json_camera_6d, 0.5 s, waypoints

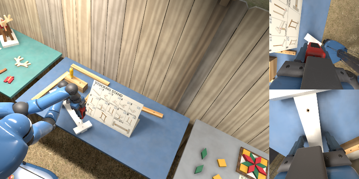R -553 109 1783, -15 62 77, 79 -40 47, 77. L -358 158 1506, 12 72 68, -44 66 -61, 46. Base. Camera 1544, 15 -62 -77
{"right": {"position": [-0.553, 0.109, 1.783], "rotation": [-0.598, -0.679, 0.426, 0.787, -0.399, 0.471], "gripper": 0.077}, "left": {"position": [-0.358, 0.158, 1.506], "rotation": [0.889, 0.231, -0.396, -0.443, 0.655, -0.612], "gripper": 0.046}, "base": [0.000, 0.000, 0.000]}

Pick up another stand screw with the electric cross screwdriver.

{"right": {"position": [-0.562, 0.098, 1.739], "rotation": [-0.602, -0.656, 0.455, 0.799, -0.497, 0.339], "gripper": 0.077}, "left": {"position": [-0.394, 0.063, 1.551], "rotation": [0.959, 0.092, -0.268, -0.247, 0.736, -0.630], "gripper": 0.036}, "base": [0.000, 0.000, 0.000]}
